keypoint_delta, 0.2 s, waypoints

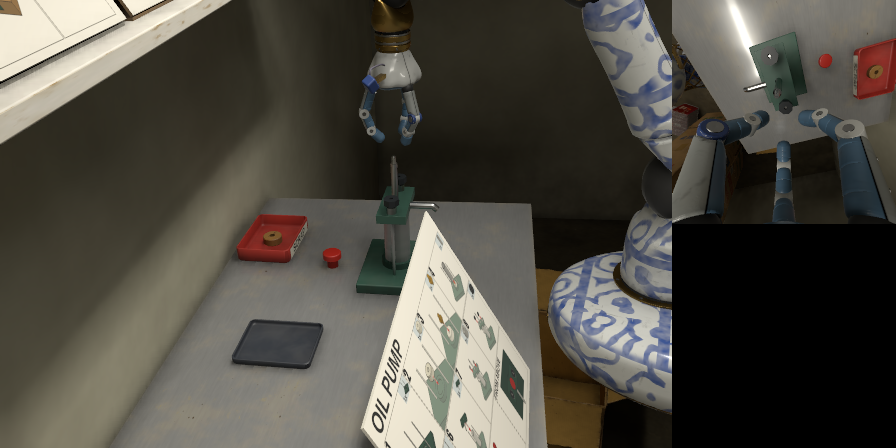R 71 456 1189, 0 100 0, -52 0 86, 39, tips 0 -28 146, 24 14 147, -24 14 146. Base. Camera 721, -4 47 88, 100 8 0

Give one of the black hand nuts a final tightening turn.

R499497493511500502490500498t500500500i500500500m500500500 B500500500
